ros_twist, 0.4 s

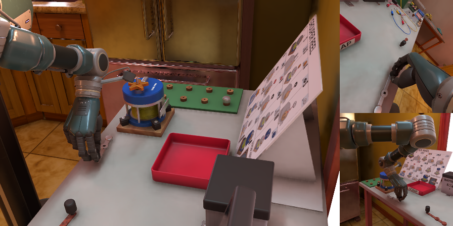R 366 -282 32, 0 0 -100, -9 -100 1, 15, tips 15 31 124, 24 61 125, 6 60 125, -10 40 64, -21 39 58. Base. Camera 640 -951 554, -10 85 -52, 99 8 -6

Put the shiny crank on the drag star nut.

twist: {linear: {x: -0.001, y: -0.001, z: 0.008}, angular: {x: 0.00, y: 0.00, z: 0.00}}
gripper: {position: 0.001}
thumb: {thumb_x: -0.001, thumb_y: -0.015, thumb_z: 0.005}
index: {index_x: 0.000, index_y: 0.000, index_z: 0.000}
middle: {middle_x: 0.001, middle_y: 0.004, middle_z: 0.003}
ring: {ring_x: 0.000, ring_y: 0.000, ring_z: -0.008}
little: {little_x: 0.001, little_y: 0.000, little_z: -0.007}
cmd_vel: {linear: {x: 0.000, y: 0.000}, angular: {z: 0.000}}
